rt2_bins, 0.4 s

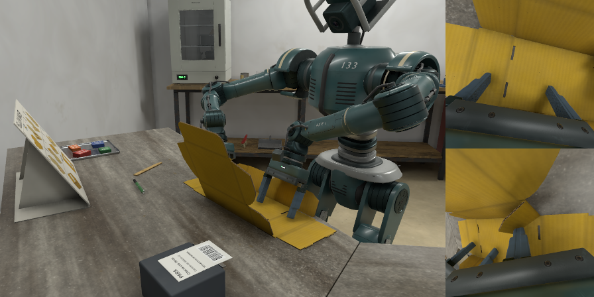R 480 -85 38, 24 49 -84, 18 -87 -46, 0. L 407 77 18, 43 1 -90, 3 -100 0, 110. Base. Camera 1037 750 466, -54 -79 -30, -82 57 -1

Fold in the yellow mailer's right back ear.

0 135 138 125 114 124 124 255 128 128 128 128 128 128 0 128 128 128
